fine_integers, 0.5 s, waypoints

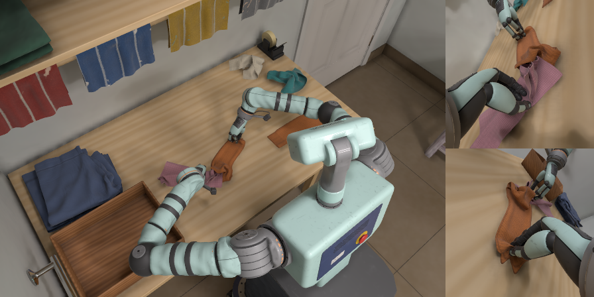R 545 -90 814, 0 0 -100, -11 99 0, 0, tips 13 31 106, 18 42 105, 4 42 105. L 474 133 815, 1 -2 -100, -71 71 -2, 10, tips 13 -28 105, 18 -50 105, 3 -50 105. Base. Camera -114 496 2052, 44 -35 -83, -60 -80 2
54485,-8998,81392,-1808,31354,-42,0,1294,3106,10555,1823,4184,10542,350,4247,10540,47424,13274,81476,-11994,28991,-328,1000,1301,-2788,10455,1752,-5047,10520,335,-5049,10525,0,0,0

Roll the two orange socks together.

54806,-9877,81446,-1412,31387,-46,0,1789,6903,8446,1451,1754,9231,432,3083,9866,47453,13331,81312,-12000,29000,-288,1056,1310,-2796,10455,1746,-5061,10527,324,-5102,10597,1,0,2
